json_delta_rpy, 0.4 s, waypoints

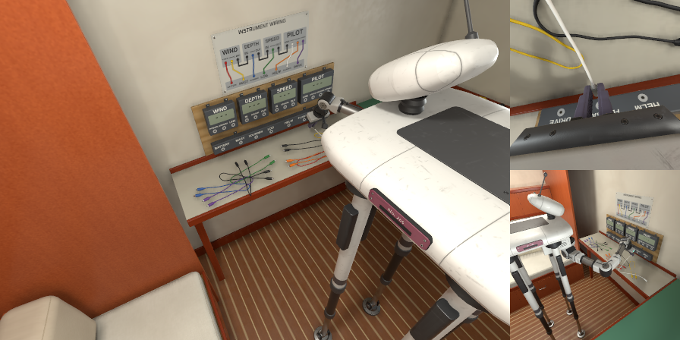R 818 -181 870, 49 0 -87, -1 100 0, 11. Base. Camera -188 524 1705, 69 -24 -68, -42 -90 -11

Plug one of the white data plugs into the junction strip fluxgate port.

{"arm": {"position": {"x": 23.6, "y": 0.3, "z": 0.1}, "rotation": {"roll": -0.1, "pitch": -0.5, "yaw": -0.1}, "grip": 0.00}, "base": {"forward": -0.1, "left": 0.0, "turn_left": 0.0}}
